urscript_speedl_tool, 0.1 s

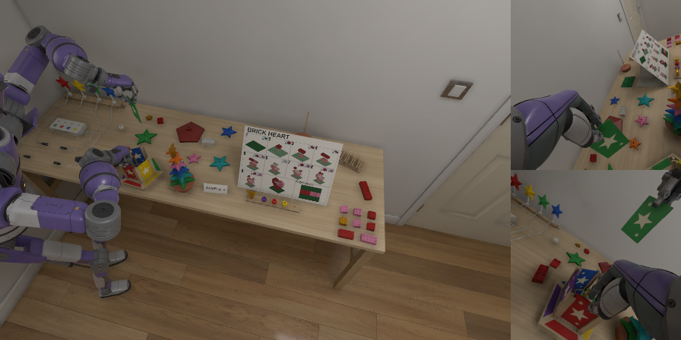R -546 1014 776, 3 99 11, 29 -11 95, 4, tips 15 38 124, 23 57 126, 6 57 125, -10 43 56. L -491 798 932, 5 100 4, -82 7 -57, 0, tips 15 -40 124, 24 -54 125, 6 -52 125, -10 -43 56. Base. Camera 1909, 1 80 59, 100 -2 0

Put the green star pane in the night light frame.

speedl(in_tool([-0.028, -0.007, -0.207, 0.00, 0.00, 0.00]), a=5) # right
rq_move(221) # right
set_thumb([0.000, 0.000, 0.000]) # right
set_index([-0.004, -0.013, -0.004]) # right
set_middle([0.000, 0.000, 0.000]) # right
set_ring([0.000, 0.000, 0.030]) # right
speedl(in_tool([0.137, 0.085, 0.141, 0.00, 0.00, 0.00]), a=5) # left
rq_move(255) # left
set_thumb([0.000, 0.000, 0.000]) # left
set_index([0.000, 0.000, 0.000]) # left
set_middle([0.000, 0.000, 0.000]) # left
set_ring([0.000, 0.000, 0.000]) # left
set_base([0.000, 0.000, 0.00])
